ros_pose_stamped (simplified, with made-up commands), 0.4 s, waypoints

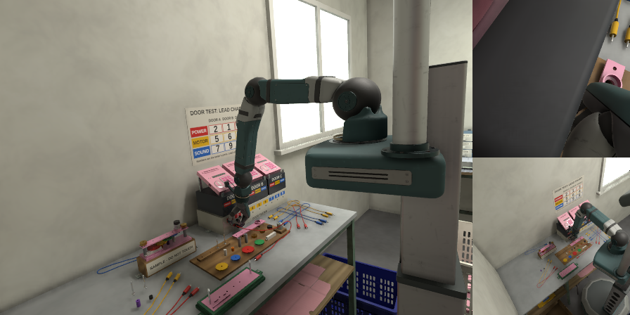R 584 -82 33, 42 51 -75, -23 -75 -63, 0, tips 18 36 106, 19 56 107, 6 46 63. Camera -76 733 527, 58 -79 -18, -81 -57 -10
pose: {position: {x: 0.5839, y: -0.0817, z: 0.0326}, orientation: {x: -0.919, y: 0.178, z: -0.167, w: 0.309}}
gripper: {position: 0.0000}
thumb: {thumb_x: 0.0178, thumb_y: 0.0361, thumb_z: 0.1057}
index: {index_x: 0.0187, index_y: 0.0560, index_z: 0.1069}
middle: {middle_x: 0.0064, middle_y: 0.0455, middle_z: 0.0625}

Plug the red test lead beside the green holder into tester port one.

pose: {position: {x: 0.5810, y: -0.0812, z: 0.0326}, orientation: {x: -0.919, y: 0.179, z: -0.166, w: 0.309}}
thumb: {thumb_x: 0.0179, thumb_y: 0.0351, thumb_z: 0.1058}
index: {index_x: 0.0187, index_y: 0.0571, index_z: 0.1069}
middle: {middle_x: 0.0064, middle_y: 0.0454, middle_z: 0.0617}
